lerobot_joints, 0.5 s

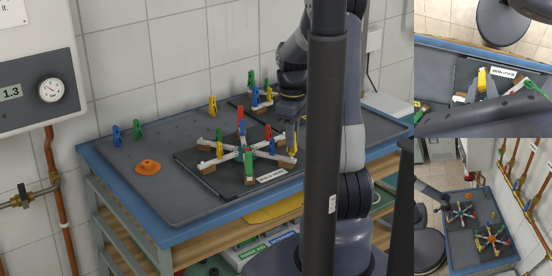R joints 24 15 107 0 57 -54, 368 -135 95, 0 0 -100, -50 86 0, 15. Torso joints 491. Base. Camera -599 648 772, 77 -43 -47, -51 -86 -6
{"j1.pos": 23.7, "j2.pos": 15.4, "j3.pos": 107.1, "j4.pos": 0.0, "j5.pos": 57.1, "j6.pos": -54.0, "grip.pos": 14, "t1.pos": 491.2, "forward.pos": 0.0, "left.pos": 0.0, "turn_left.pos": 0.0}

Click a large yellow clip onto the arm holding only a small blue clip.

{"j1.pos": 23.7, "j2.pos": 15.9, "j3.pos": 107.1, "j4.pos": 0.0, "j5.pos": 56.8, "j6.pos": -54.0, "grip.pos": 0, "t1.pos": 491.2, "forward.pos": 0.0, "left.pos": 0.0, "turn_left.pos": 0.0}
